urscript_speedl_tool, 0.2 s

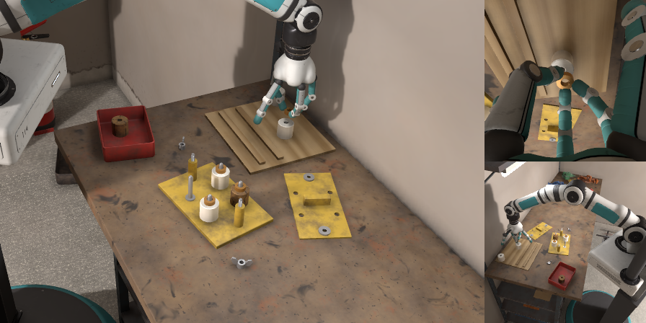R 174 858 1292, 0 100 0, 82 0 -57, 19, tips 0 -17 147, 93 -30 143, 10 14 147, -11 14 146, -95 -31 143. Base. Camera 948, 4 62 78, 100 -7 0

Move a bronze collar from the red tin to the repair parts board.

speedl(in_tool([-0.015, -0.005, 0.051, 0.00, 0.00, 0.00]), a=5)
rq_move(247)
set_thumb([0.000, 0.000, 0.000])
set_index([0.000, 0.000, 0.000])
set_middle([0.000, 0.000, 0.000])
set_ring([0.000, 0.000, 0.000])
set_little([0.000, 0.000, 0.000])
set_base([0.000, 0.000, 0.00])
